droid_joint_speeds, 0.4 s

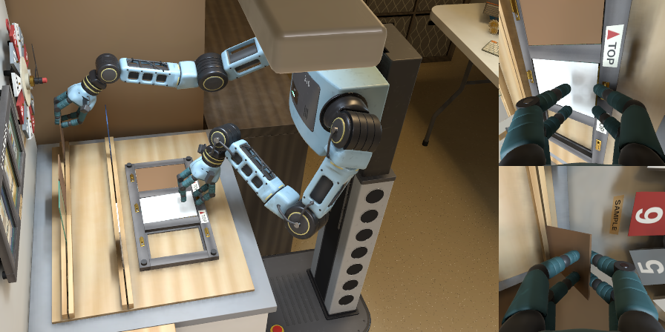R joints 54 11 -12 51 15 -60 2, 760 -285 159, 68 0 -73, 73 0 68, 3, tips 19 -10 130, 19 9 130, -19 10 130, -19 -11 131. L joints 15 5 -50 110 -5 -100 50, 421 5 59, 43 0 -90, -90 0 -43, 30, tips 19 23 131, 19 -23 131, -19 -22 131, -19 24 131. Torso joints 708. Base. Camera 628 1214 1233, -22 -72 -65, -97 24 6

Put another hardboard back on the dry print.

[-0.45, 0.16, 0.08, 1.06, 0.01, -0.50, 0.16, 1.00, 0.000, 0.000, 0.000, 0.000, 0.004, 0.002, 0.000, 0.000, 0.000, 0.000, 0.000, 0.000, 0.20, -0.03, 0.12, -0.01, 0.04, -0.03, -0.12, 0.72, 0.000, 0.000, 0.000, 0.000, 0.000, 0.000, 0.000, 0.000, 0.000, 0.000, 0.000, 0.000, 0.000, 0.000, 0.000, 0.000]
